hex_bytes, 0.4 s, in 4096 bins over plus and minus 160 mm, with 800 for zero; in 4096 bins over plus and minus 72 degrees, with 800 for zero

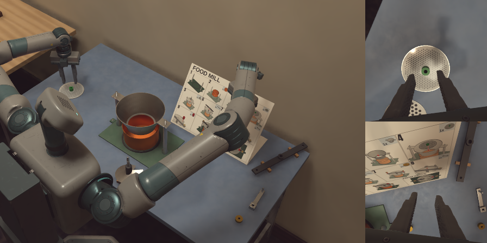R 280 1270 1222, 0 100 0, 54 0 -84, 38. L -494 1431 1612, 0 100 0, 100 0 1, 46. Base. Camera 1498, 3 73 69, 100 -4 0

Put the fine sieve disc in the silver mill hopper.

800800800800800800B488027F69B0800800800A4B800800800
